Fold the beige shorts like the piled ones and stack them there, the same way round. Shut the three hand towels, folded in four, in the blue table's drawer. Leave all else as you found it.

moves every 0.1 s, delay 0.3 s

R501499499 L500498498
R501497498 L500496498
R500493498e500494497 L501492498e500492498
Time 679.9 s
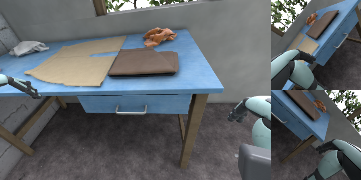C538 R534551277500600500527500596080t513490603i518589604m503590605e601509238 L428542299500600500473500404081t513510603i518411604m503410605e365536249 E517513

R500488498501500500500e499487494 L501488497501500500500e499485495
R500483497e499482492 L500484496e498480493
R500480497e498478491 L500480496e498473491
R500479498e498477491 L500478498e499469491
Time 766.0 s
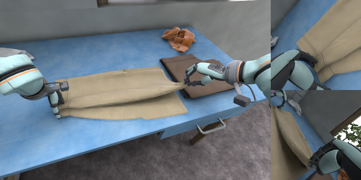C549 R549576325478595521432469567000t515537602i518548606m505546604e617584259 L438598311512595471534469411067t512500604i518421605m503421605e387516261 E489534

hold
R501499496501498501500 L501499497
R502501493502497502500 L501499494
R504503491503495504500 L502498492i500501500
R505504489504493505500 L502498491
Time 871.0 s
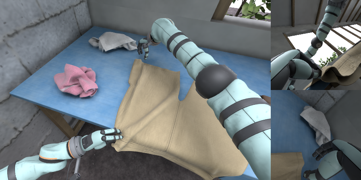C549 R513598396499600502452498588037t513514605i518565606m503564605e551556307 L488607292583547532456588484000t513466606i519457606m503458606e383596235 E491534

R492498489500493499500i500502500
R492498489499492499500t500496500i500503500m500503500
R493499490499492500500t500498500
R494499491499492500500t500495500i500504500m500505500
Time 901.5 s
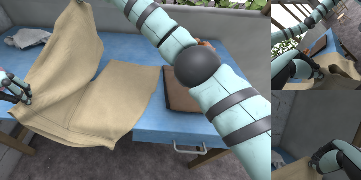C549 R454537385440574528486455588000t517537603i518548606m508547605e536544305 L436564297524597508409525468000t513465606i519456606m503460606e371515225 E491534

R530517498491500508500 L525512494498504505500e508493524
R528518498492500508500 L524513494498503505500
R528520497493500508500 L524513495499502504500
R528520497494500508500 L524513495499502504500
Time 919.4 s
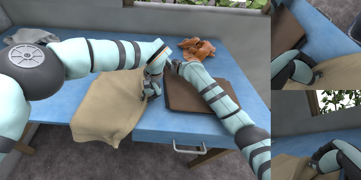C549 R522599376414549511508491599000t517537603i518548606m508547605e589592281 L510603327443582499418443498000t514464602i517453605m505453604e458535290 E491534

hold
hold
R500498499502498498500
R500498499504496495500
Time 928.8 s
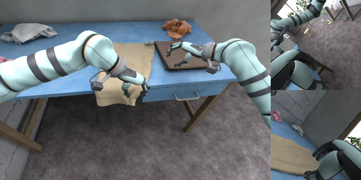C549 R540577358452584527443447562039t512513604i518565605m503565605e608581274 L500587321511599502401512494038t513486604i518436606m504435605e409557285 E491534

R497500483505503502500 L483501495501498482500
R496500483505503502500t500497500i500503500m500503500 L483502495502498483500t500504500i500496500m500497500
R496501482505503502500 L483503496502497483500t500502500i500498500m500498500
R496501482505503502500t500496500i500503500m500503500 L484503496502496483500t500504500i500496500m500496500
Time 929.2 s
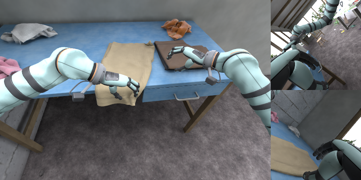C549 R539577352451580536447441561044t513511604i518568605m503568605e611586267 L493588320537593504408538491044t513489604i518433606m504432605e398570276 E491534

R496502481505504502500t500498500 L485503496503495484500t500502500i500498500m500498500
R495503480506504502500t500496500i500504500m500503500 L486504495504493485500t500504500i500496500m500496500
R493504479506504503500t500498500i500502500 L486505495504492485500i500498500m500498500
R492506477506505503500t500496500i500504500m500504500 L486505495504491485500t500504500i500496500m500496500
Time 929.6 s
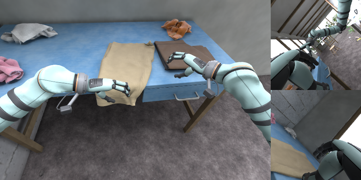C549 R538578345451576544452435559050t513508604i518571605m503571605e611590261 L487588319557582510419557488049t513492604i518429606m504429605e393580267 E491534

R492507476506505503500t500498500i500502500m500502500 L487506494504490485500i500498500
R490507477506504503500t500496500i500504500m500504500 L487507494505490486500t500504500i500496500m500496500
R489508478506504503500i500502500m500502500 L487508494505491486500
R490510479506505503500t500495500i500504500m501504500 L487508495505490487500t500504500i500496500m500496500
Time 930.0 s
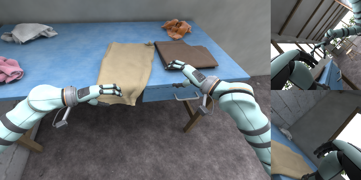C549 R534581335452568555460427555057t513505604i518575605m503575605e605603248 L481591318573564524439577482057t512496605i518425606m503425605e391596249 E491534

R490511480506505503500t500497500i500502500m501502500 L487509494505489488500
R488513480507504503500t500496500i500504500m500504500 L488510493505487489500t500504500i500496500m500496500
R487515480508504503500 L488512492506486491500
R486517481508505504500t500496500i500504500m500505500 L488514491506486493500t500504500i500496500m500496500
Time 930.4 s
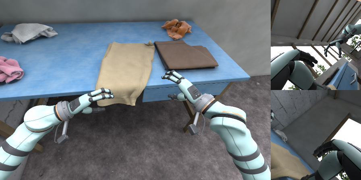C549 R530586327454560565467420551065t512500604i518578605m504578605e594614235 L475594316579547540458589480065t512499605i518422606m503422605e397610233 E491534

R485519482508505504500m500503500 L488515492506485493500
R486520485507504504500t500496500i500504500m500504500 L488515493506485493500t500504500i500497500m500496500
R486521488507504504500 L489515493505485493500i500498500
R487521492507504504500t500497500i500503500m500504500 L490514495504484495500t500503500i500497500m500497500
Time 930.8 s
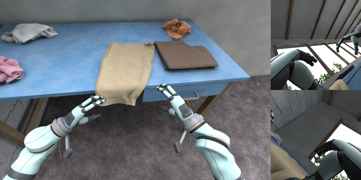C549 R524593319456549575475413542073t512496604i518582605m503582605e581620217 L469600314573532561474595480074t512504604i518417606m503418605e410619216 E491534

R488520495506503503500t500498500i500502500 L491512496502483497500t500502499i500498499m500497500e531504478
R489519497505501503500t500498500 L492511496501483499500e528502480
R489519498505501503500t500498500i500502500m500502500 L493510497500483500500t501502500i500497499m500498500e529500481
R490520498505501503500 L494509497499482500500e529499484
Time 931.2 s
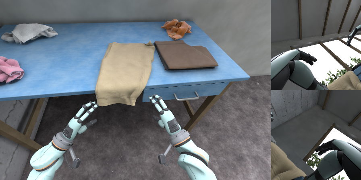C549 R518602316458538582482408534080t512493604i518586605m503586606e574620209 L463607312558523578487597481081t512508604i518415606m503414605e426623203 E491534

R491519497505501502500t500499500m500502500 L495508497499483501500t500501500m500498500e529498486
R494514498504501502500 L496506498500487501500m500499500e524498491
R496508499 L498503499500491500500e517498495
R498504499501500500500 L499501499
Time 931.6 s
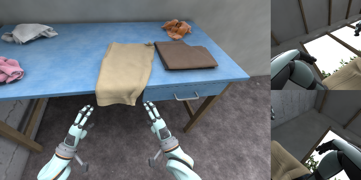C549 R513611315459530586487405527080t512491604i518588605m503588606e572621209 L459612312535524591492597477081t513509604i518414605m503412605e439623195 E491534

hold
hold
hold
hold
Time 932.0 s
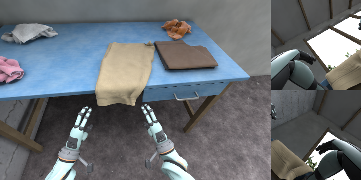C549 R512614315459527587488404524080t512491604i518588604m503589606e571621209 L459613312528524593493597477081t512509604i518413605m503412605e443622194 E491534

hold
R501499500
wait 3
R500502500 L500502499e497503500
R500510500499500500500e499510501 L500510499e490510500
R500519500e498518499 L500519500499500500500e485519500
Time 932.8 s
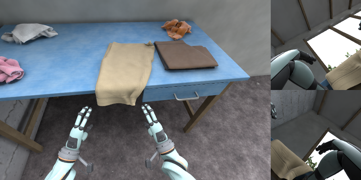C549 R512614315459527587488404525080t512491604i518588604m503589606e571621210 L459613312528524593493597477081t512509604i518413605m503412605e443622194 E491534

R499524500e498523499 L500525500e486523501
R499525499e498523500 L500525500e487524501
R500520499e499522499 L500520499e489523501
R501515499e499522500 L500515498e489522501
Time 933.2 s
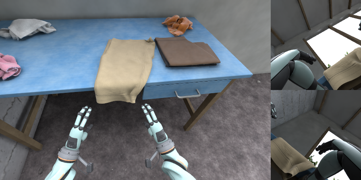C550 R513614312459529586488404526080t512491604i518588604m503589606e571621206 L459613308528525593493597476081t512509604i518413605m503412605e439622190 E491534

R500509499e499522499 L500509499501500500500e488522502
R500501499501500500500e498516500 L500501499e489516503
Re499506500 L500496499501500500500e494506502
Le499500502
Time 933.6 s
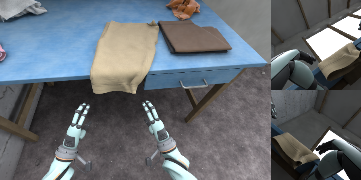C554 R514610304459529587488404526080t512491604i518588604m503589606e571617197 L460609300528525593493597476081t512509604i518413605m503412605e434618183 E491534

R500499498 L501499498501500500500
hold
R500500500501500501500 L500500501
R499501502503500502500 L500500502503500499500
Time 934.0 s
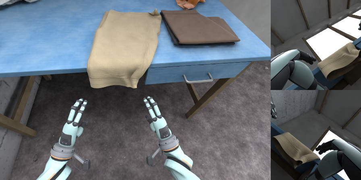C555 R514605301459528587488404525080t512491604i518588604m503589606e571615195 L461604298528524593493597477081t512509604i518413605m503412605e433616181 E491534

R497502504506499502500i500499500m500499499 L501500504506500499500t500499500i500499500m500501500
R495503507510498503500 L503500508509501499500
R493504510513497505500t500501501i500499501m500499500 L504501511512501499500i500501500m500502500
R491504512513496505500m500499500 L504501513514501498500
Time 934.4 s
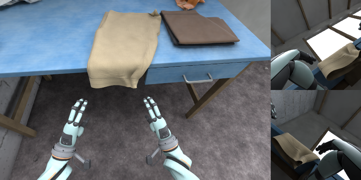C555 R514606302458524588490403522080t512491604i518588604m503589606e572615197 L461604299528521594494598480081t512509604i518413605m503412605e435617183 E491534

R491503514514497505500t500502501i500498501m500498501 L503500514514502498500t500499501m500502500e501506529
R491502515514497506500m500498500 L504500514514502498500e495505532
R490501515514497505500m500498500 L503500514514501498500t500498501i500501500m500502500e493504534
R490501516514497505500t500505501i500495501m500497500e492503542 L503499515514501498500m500501500e492503536
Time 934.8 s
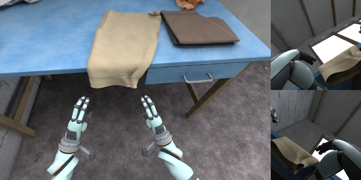C555 R510607307453504588495400502080t512491604i518587605m503587605e571619210 L463605304530502595496600499081t512508604i518414605m503413605e438619193 E491534

R490501518514497505500t500502500i500499500m500498500e493500547 L504499516513501499500i500502500m500502500e491501538
R489500520513498503500t500506501i500498500m500498500e488497546 L504499518512500500500t500497501i500504501e491499540
R488498522512499501500t501514501i499493501m500495500 L504497519512500502500t500488502i500509501m500504500e492496541
R486496524511499500500t500501500i499500500m500499500 L504495520511499503500t500497500i500501500m500501500e492494542
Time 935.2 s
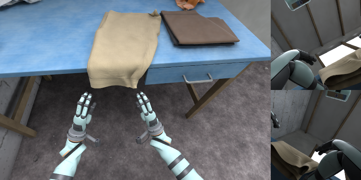C555 R506608314450480584504402480076t512495605i518583606m503584605e568620229 L464604311532480593500598521079t513506605i518415605m503415605e434621209 E491534

R486494526511500500500t500509501i500494501m500496500 L504494521511499503500t500488502i500508501m500504500e494492542
R488492523511500500500t500494499i500503499m500499500 L503493519511499503500t500505498i500498499m500501500e498490539
R492492518510500500500t500501500i501500500m500498500 L502491516510499503500t501500500i500502500m500502500
R496491511507500500500t501511500i500494501m500495500 L500489511507499502500t501487500i499509500m500506500
